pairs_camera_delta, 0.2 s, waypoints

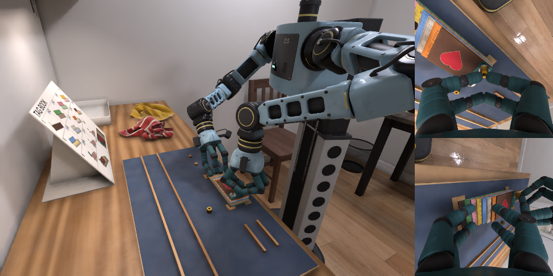R 34 104 702, 28 92 -26, 31 -35 -88, 28, tips 19 -22 131, 19 22 131, -19 22 131, -19 -23 132. L 96 153 591, -8 94 33, 91 20 -37, 3, tips 19 10 109, 19 -9 109, -19 -5 107, -19 5 107. Base. Camera 440, 2 -90 -43

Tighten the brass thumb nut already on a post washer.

R: position x=+2 y=+5 z=-1 rotation rx=-0.6 ry=+0.1 rz=-0.1 grip=+5 thumb thumb_x=+0 thumb_y=-4 thumb_z=+1 index index_x=+0 index_y=+0 index_z=+0 middle middle_x=+0 middle_y=+0 middle_z=+0 ring ring_x=+0 ring_y=+0 ring_z=+1 | L: position x=+1 y=+1 z=+0 rotation rx=+0.1 ry=-2.8 rz=-1.3 grip=-3 thumb thumb_x=+0 thumb_y=-6 thumb_z=-4 index index_x=+0 index_y=+9 index_z=-6 middle middle_x=+0 middle_y=+6 middle_z=-4 ring ring_x=+0 ring_y=-6 ring_z=-4 | base forward=+0 left=+0 turn_left=+0.0
